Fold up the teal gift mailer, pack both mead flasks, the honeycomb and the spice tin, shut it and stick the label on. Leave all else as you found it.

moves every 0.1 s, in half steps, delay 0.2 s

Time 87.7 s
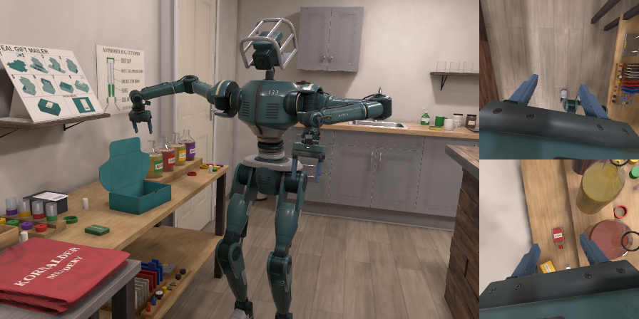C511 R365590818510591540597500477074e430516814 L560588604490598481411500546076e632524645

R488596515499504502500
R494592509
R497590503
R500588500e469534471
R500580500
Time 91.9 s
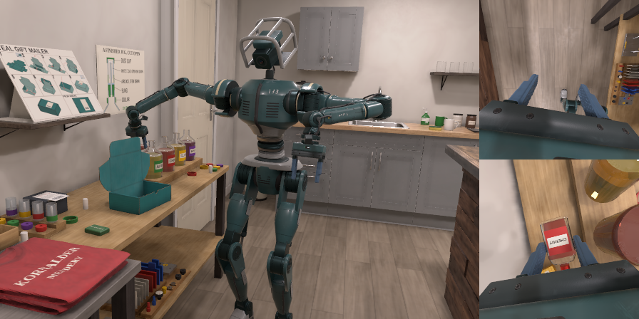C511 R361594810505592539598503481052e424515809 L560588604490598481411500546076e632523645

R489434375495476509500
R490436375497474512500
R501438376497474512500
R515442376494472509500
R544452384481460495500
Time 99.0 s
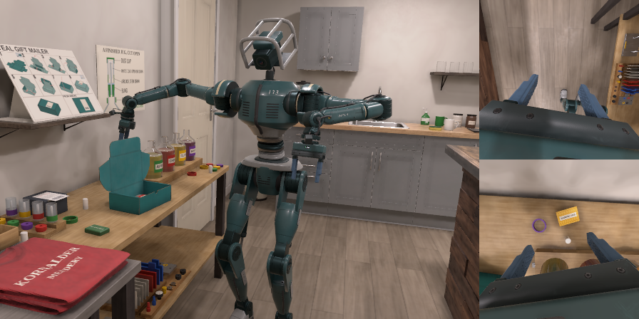C511 R345596781478597504497495600100e422520807 L560588604490598481411500546076e632524645

R478594529
R487588519
R492580514
R493558511501500502500
R496526505
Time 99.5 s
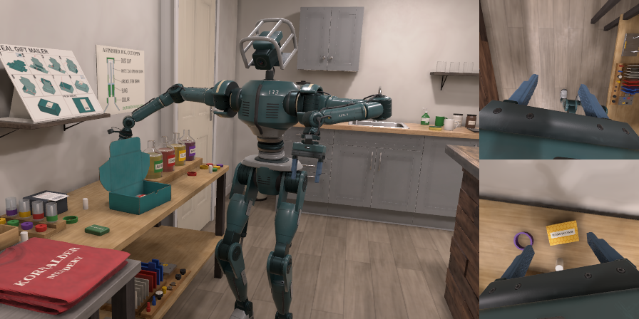C511 R339622789475597497491501600100e414528798 L560588604490598481411500546076e632524645

R499506502
hold
hold
R499522498500504500500
R497544497500508500500
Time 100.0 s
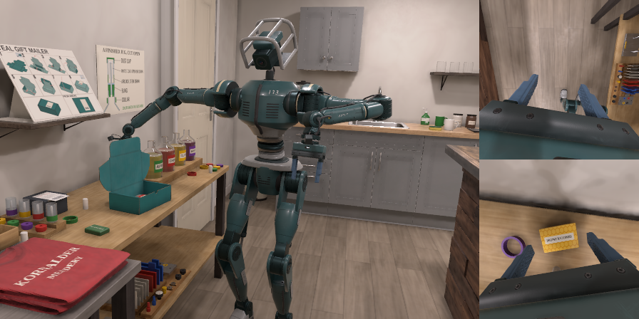C511 R338627790474597498491500600100e412529795 L560588604490598481411500546076e632524645

R494550498
R498542501
R499524502
hold
hold
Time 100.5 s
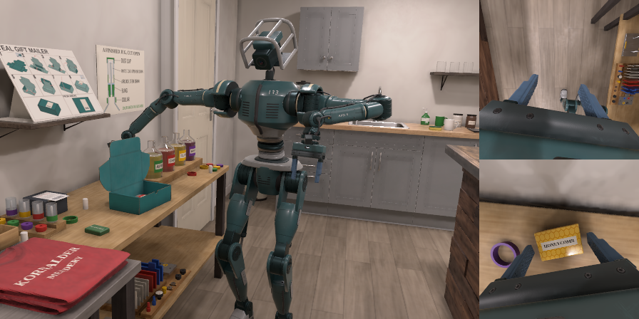C511 R338637789474597499494500600100e407534784 L560588604490598481411500546076e632524645

R502500501500500500470
hold
hold
hold
hold
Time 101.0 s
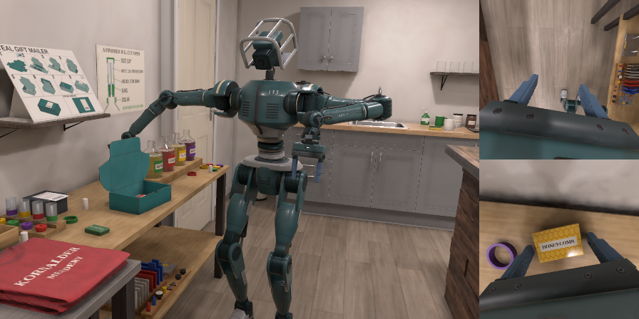C511 R338638790474597499495500600100e407534784 L560588604490598481411500546076e632524645

hold
hold
hold
hold
hold
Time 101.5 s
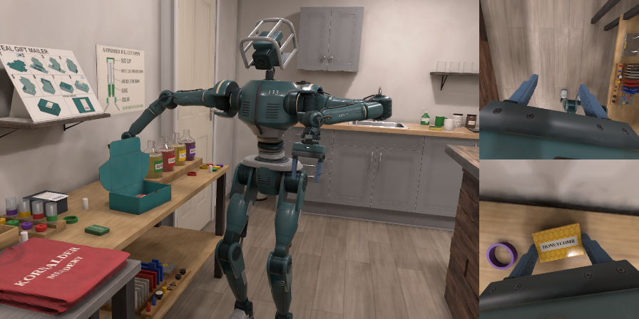C511 R338638790474597498495500600079e407534784 L560588604490598481411500546076e632524645

R500498500
R500482500
R501464498
R501452498
R498450499
R498468499
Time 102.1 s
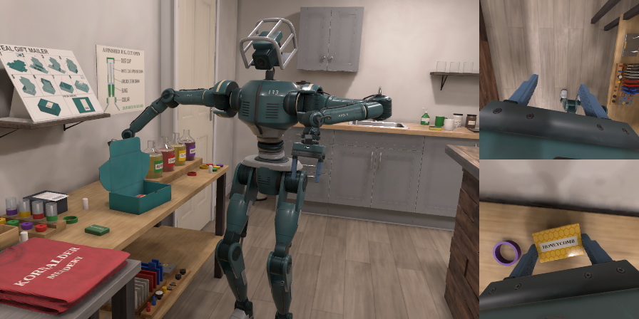C511 R338631790474597499495500600079e410531792 L560588604490598481411500546076e632524645

Re499488498 Le499500502
hold
R500500500
hold
R501492498
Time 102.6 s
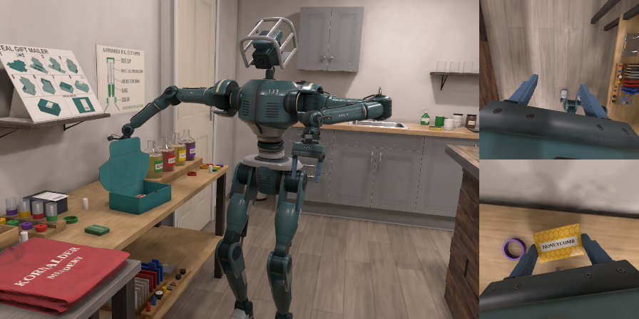C511 R338627790474597499495500600079e411528794 L560588604490598481411500546076e632524645

R504462493
R508428486
R514398479501502498500e537460547
R523384469e538452543
R534382458507506496500
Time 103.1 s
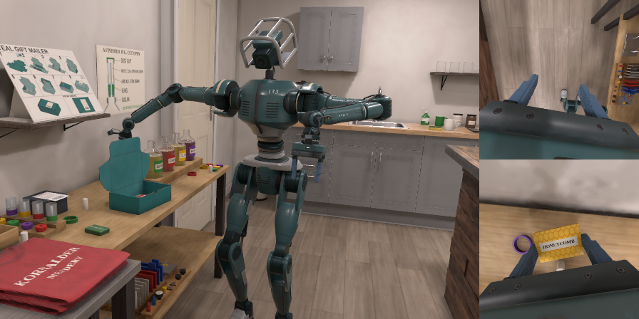C511 R340614787474597499495500600079e417523802 L560588604490598481411500546076e632524645

R546384446512510493500
R554390440515512490500
R560396438513514489500
R572410433506514487500
R586426428498516485500
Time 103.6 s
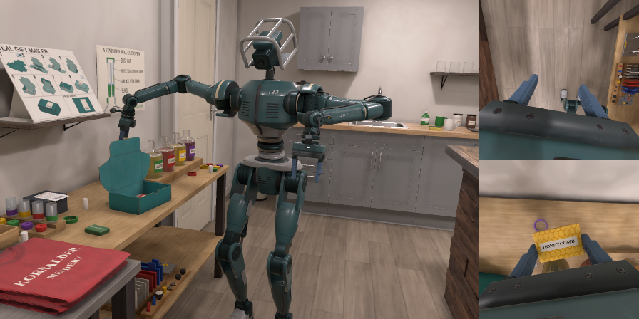C511 R352583773480597511504489599079e423512807 L560588604490598481411500546076e632524645

R600448423486516482500
R609466420478518482500e518502517
R613474421474518481500 Le498494499
R613478419474518481500
R614482417474518481500
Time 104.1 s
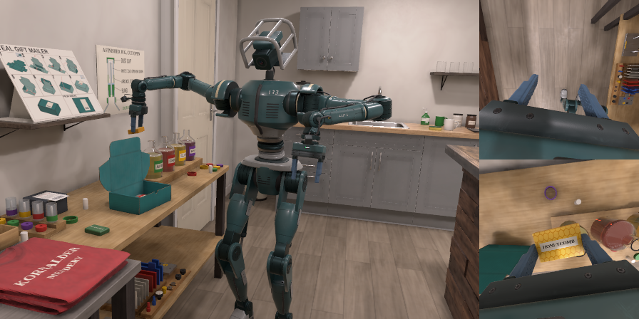C511 R377569753494600501518500598079e428510811 L560588604490598481411500546076e632524645

R612488415475516479500
R609504413487510472500e476518483
R603526412502504463500e439534450
R589550408513498458500
R569566407519496460500
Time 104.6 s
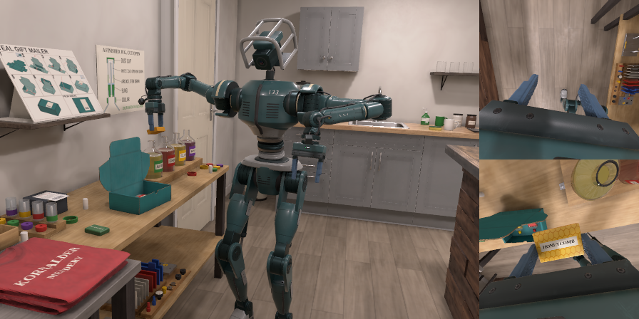C511 R408569728519598490530504595079e424514807 L560588604490598481411500546076e632524645

R535578410516500488500
R502582416511504520500
R477582423508506538500
R460582427507506543500
R450582431507506543500
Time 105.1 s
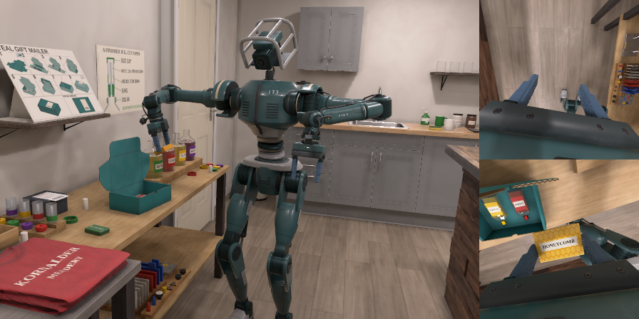C511 R412589708517598502532493594079e405530781 L560588604490598481411500546076e632524645

R449580430509506544500
R450578432507506543500
R456574440506504539500
R468570466503502526500
R479568492e505522481
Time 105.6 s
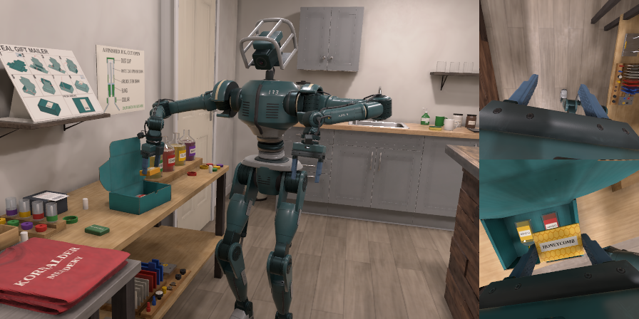C511 R400610690481598510540499592079e403547758 L560588604490598481411500546076e632524645

R484566506e503512497
R486562506
R491550504
R495536503
R497528503
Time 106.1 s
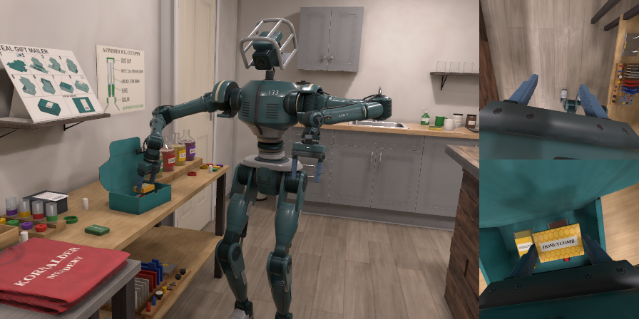C511 R396628689477597510540500592079e404553755 L560588604490598481411500546076e632524645

R498526501500500500510
R499516502
R500506500
hold
L499506502
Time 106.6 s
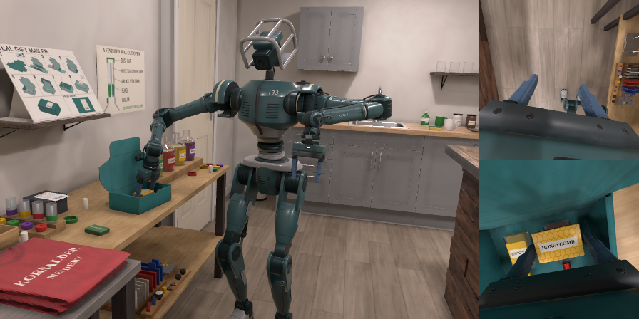C511 R395632690476597511540500592089e405555755 L560588604490598481411500546076e632524645

L497532510
R502494501 L495562517
R507466496 L491584525
R517432492500498500461 L491592526502500501500e485520486
R528414489500494500500 L493588527e483516485
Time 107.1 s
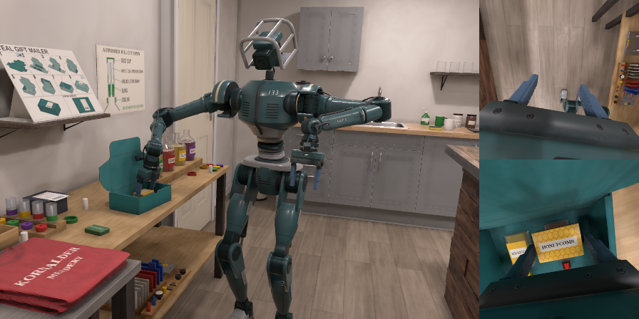C511 R396630689477597510540500592089e405554755 L559600607491598481411501546076e631527644

R537412487501486498500 L492574523e485518488
R552424483499468496500 L496544514e490510491
R563438482500454494500 L499514504e497500497
R567448483500450494500 Le502500501
R561454483499456496500
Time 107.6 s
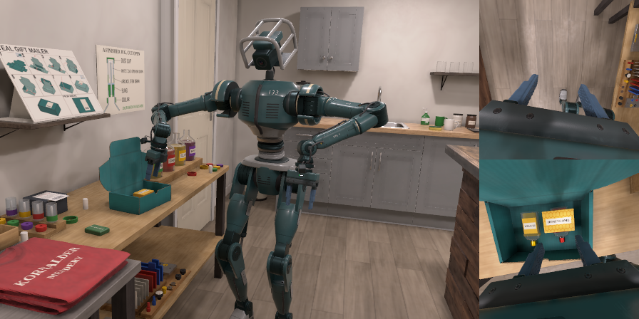C511 R408609685477597504519500598050e403548756 L558615611491598481411500546076e627530641

R536474489499474498500
R511490497501490498500 L500500500
hold
hold
hold
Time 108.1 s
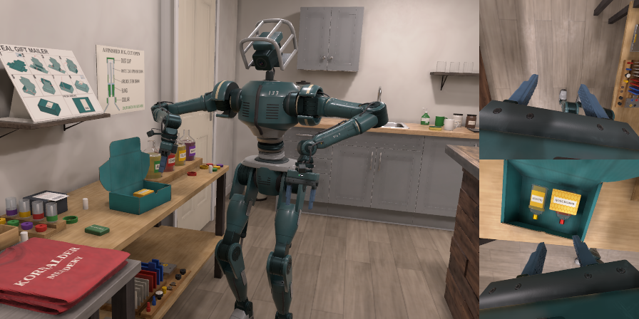C511 R416602683479598499497500600050e403547754 L558615611491598481411500546076e628530641

hold
hold
L502500499
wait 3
B501501498
B502503494
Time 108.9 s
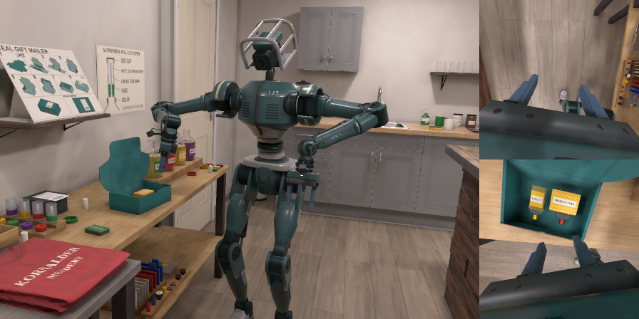C511 R416602683479598499497500600050e403547754 L558615611491598482411500546076e628530641

B504506487
B506509480
B509513473
B512516467
L500502500 B514518460
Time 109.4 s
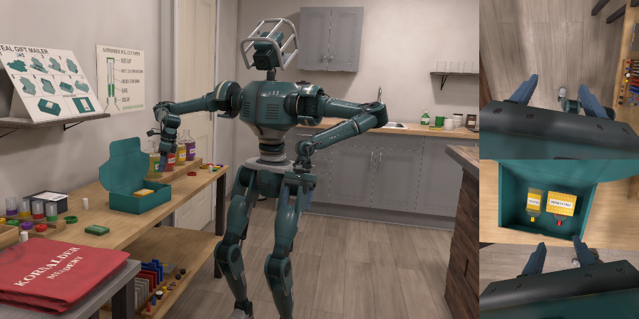C511 R415602686479598500503500600050e406547758 L553615606490598482414500551076e624530632

B516521454
B517524449
B519526444
B521528438
B524530433
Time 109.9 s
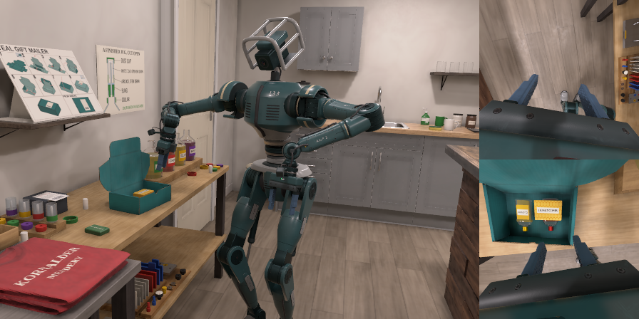C511 R413602696479598505523500597050e417547767 L533615590486598484426500567076e610530605

B525531429
B526533426
B527534423
B529536420
B529537419
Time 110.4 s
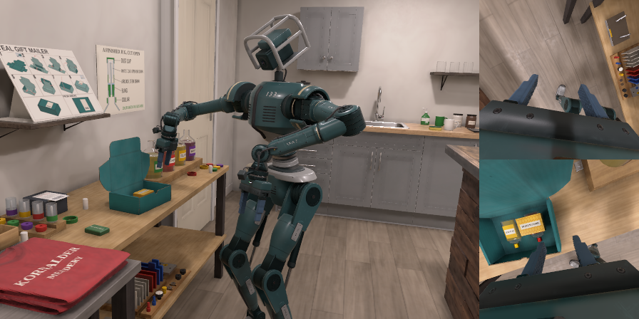C511 R414602708481598509546500589050e437547777 L504615577483598488444500583076e579530569

B529537418
B530537416
B530537415
B530537416
B530537417
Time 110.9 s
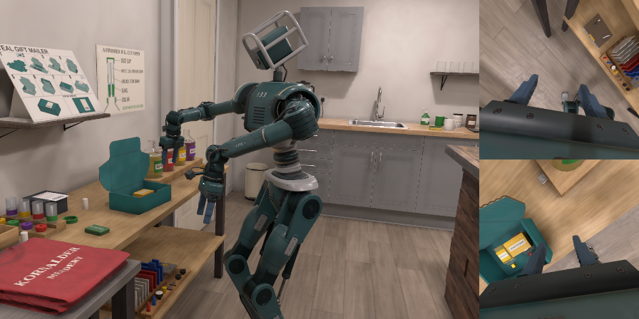C511 R419602723485598515571500570050e462547781 L464615570480598494472500596076e533530540

B529537418
B528536421
B527534424
B526533427
B525531429
